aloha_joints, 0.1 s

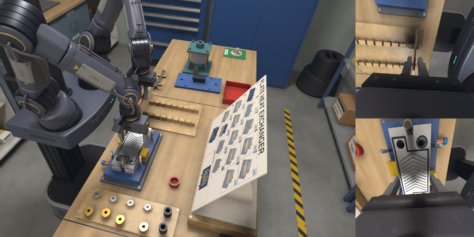R joints 0 24 7 118 -33 46 121, 391 -192 79, 0 0 -100, -100 0 0, 79. L joints -19 30 17 118 -33 50 -30, 343 41 103, 0 -1 -100, -100 0 0, 16. Torso joints 482. Base. Camera 668 -753 756, -15 72 -67, 97 24 4
[-0.326, 0.525, 0.298, 2.057, -0.574, 0.871, -0.529, 0.15, 0.008, 0.426, 0.130, 2.054, -0.579, 0.794, 2.117, 0.72, 0.482, 0.000, 0.000, 0.000]

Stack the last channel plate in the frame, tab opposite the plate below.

[-0.326, 0.525, 0.298, 2.057, -0.574, 0.872, -0.530, 0.15, 0.006, 0.433, 0.126, 2.057, -0.584, 0.784, 2.123, 0.63, 0.482, 0.000, 0.000, 0.000]
